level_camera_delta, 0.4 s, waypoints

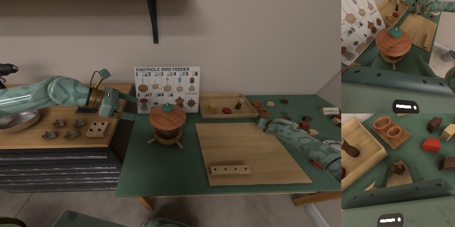R 568 527 456, 39 62 68, 87 0 -49, 52. L -132 293 332, 77 56 29, 34 2 -94, 100. Base. Camera 554, 0 70 72, 100 0 0

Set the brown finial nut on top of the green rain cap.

R501501501500500500460 L500500500 B500500500
